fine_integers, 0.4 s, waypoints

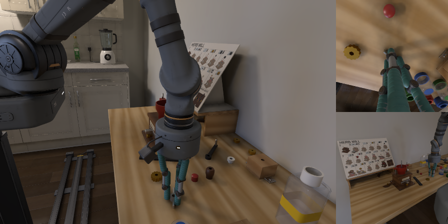R 448 -290 14, 0 0 -100, 93 -36 0, 19. Base. Camera 301 -635 381, 31 88 -36, 95 -32 4
44773,-28983,1405,25836,17814,-39,1902,0,0,0

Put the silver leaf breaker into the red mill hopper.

44775,-28979,2058,25831,17816,-38,27,-1,43,2
